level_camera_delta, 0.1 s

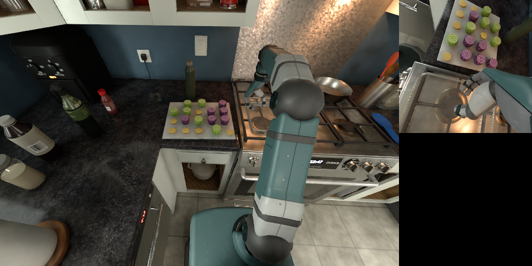R 296 481 580, 52 80 -30, -69 60 41, 34, tips 15 22 124, 24 71 125, 7 71 125. Base. Head 0 50. Camera 1539, 0 77 64, 100 0 0

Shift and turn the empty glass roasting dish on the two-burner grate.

R488503501500481500501t500500500i500500500m500499500 B500500500
